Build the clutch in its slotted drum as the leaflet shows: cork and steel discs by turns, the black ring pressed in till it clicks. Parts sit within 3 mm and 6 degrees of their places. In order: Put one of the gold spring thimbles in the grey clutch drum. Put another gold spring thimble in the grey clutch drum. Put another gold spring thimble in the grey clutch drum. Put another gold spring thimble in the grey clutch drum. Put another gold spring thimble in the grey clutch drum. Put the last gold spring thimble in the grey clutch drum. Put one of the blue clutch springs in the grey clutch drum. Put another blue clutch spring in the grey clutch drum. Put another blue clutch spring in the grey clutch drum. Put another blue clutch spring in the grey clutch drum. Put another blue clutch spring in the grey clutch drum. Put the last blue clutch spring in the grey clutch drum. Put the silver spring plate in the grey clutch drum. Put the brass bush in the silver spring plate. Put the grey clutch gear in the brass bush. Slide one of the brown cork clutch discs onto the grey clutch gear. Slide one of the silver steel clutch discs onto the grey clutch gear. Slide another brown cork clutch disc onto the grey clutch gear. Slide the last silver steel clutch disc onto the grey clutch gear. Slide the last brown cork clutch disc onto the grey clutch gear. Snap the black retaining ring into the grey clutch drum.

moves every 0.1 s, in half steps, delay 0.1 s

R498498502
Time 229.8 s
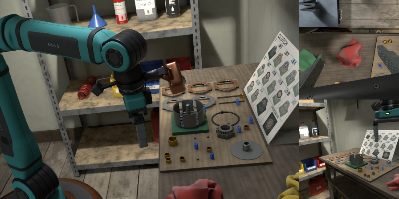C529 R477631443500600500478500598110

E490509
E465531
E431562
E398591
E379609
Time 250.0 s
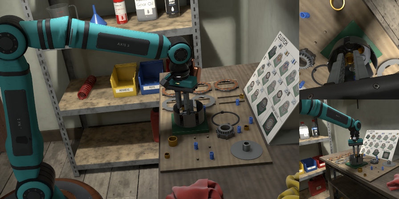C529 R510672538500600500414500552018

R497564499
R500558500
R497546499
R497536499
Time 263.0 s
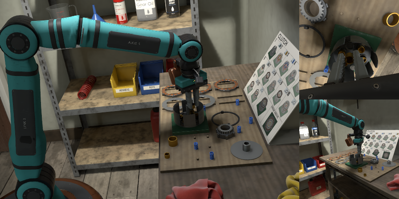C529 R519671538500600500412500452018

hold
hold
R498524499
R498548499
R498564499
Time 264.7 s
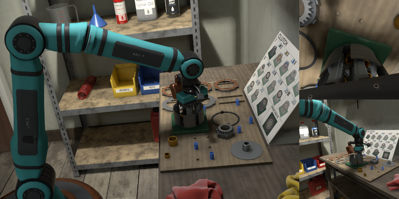C529 R519687538500600500413500451018

R498498499500500500510
R498498499500500500504
hold
R498498499
R497488501
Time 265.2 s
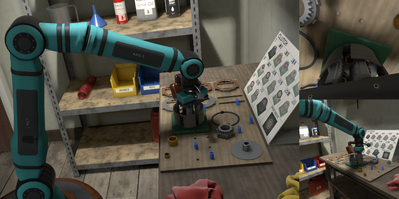C529 R519687538500600500413500451022

R499470502
R499442502
R500414500
R486412481
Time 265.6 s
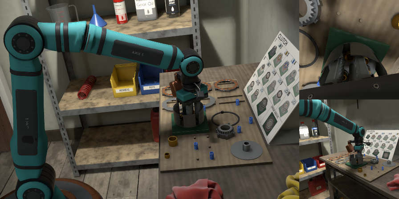C529 R519683538500600500413500451022

R462432449
R438466417
R426498399
R421520392500500500508
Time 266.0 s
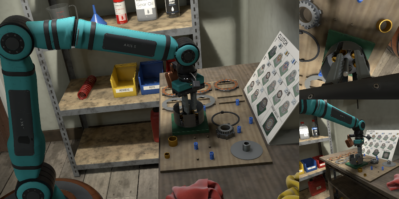C529 R514671532500600500413500451022

R421536392
R421544392
R422550394
R429552405
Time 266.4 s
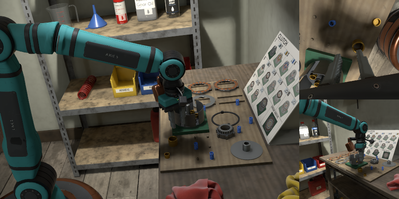C529 R500677511500600501413500451030

R442550424
R460544448
R477532471
R489520487
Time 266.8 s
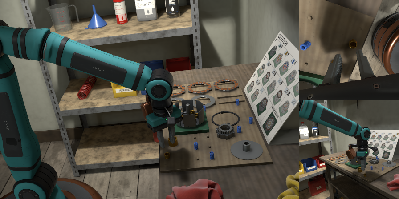C529 R491686499500600501413500451030

hold
hold
hold
hold
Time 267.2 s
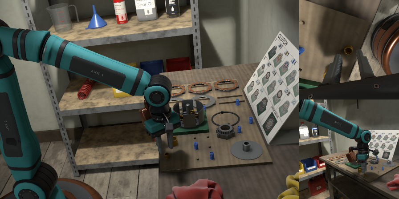C529 R490688498500600500413500451030

hold
hold
R499498502
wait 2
R499512502
R499526502
R499534502
R497528501
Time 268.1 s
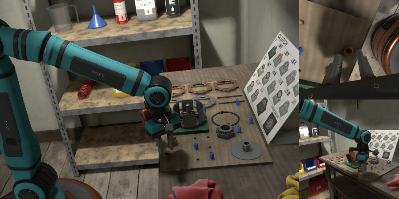C529 R490690498500600500413500451030

R497518501
hold
hold
hold
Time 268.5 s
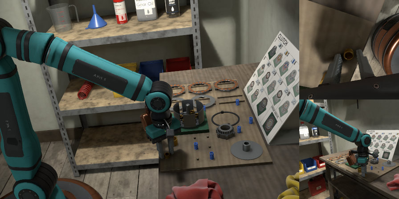C529 R490694498500600500413500451030

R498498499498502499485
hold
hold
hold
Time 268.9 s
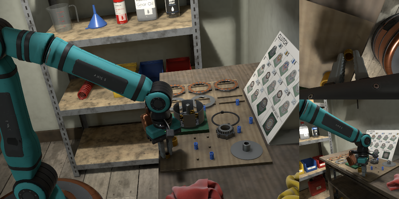C529 R490694498500600499412500452018

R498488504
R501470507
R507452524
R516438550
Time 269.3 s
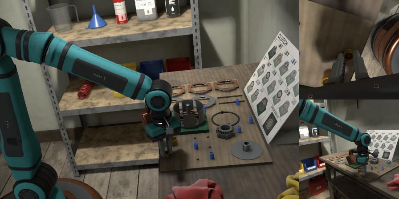C529 R491690499500600499412500452018

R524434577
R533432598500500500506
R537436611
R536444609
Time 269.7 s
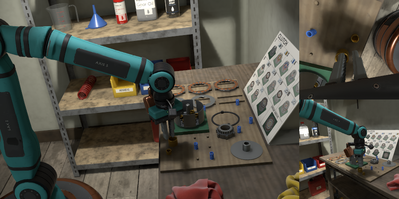C529 R496680514500600499412499452014

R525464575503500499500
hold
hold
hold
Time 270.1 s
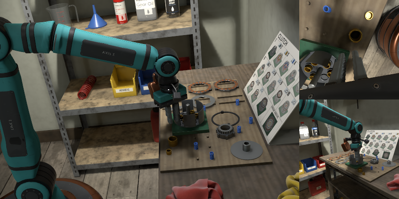C529 R499675523500600500412500452014

R493504485500500500516
R486514467
R476532439
R470550417
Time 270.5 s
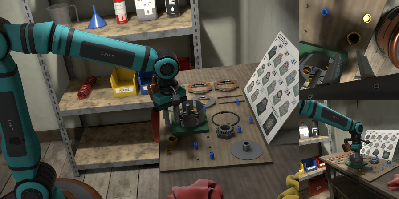C529 R498677520500600500412500452030

R468556412
R471550420
R477534442500500500500
R485520465
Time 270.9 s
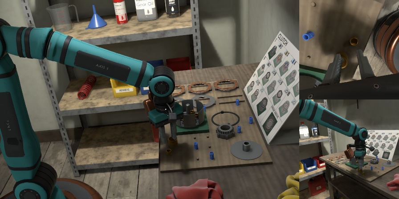C529 R493686505500600500412500452030

R491508484
hold
hold
hold
R500512500
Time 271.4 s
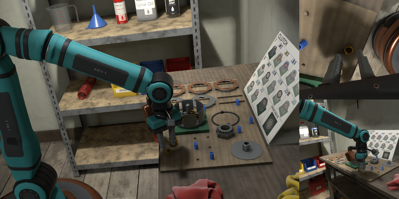C529 R492688503500600500412500452030

R498526499
R498534499
R498528499
R497518501
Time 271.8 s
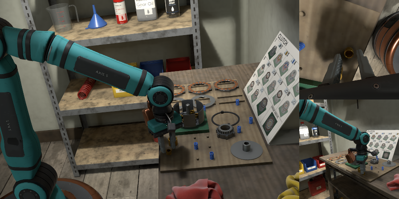C529 R492692503500600500412500452030

R499508502501500498484
R499502502
hold
hold
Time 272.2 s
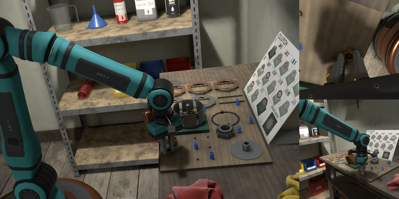C529 R492694503500600500412501452018

R497494501
R499476502
R501452507
R507426524
R516410550
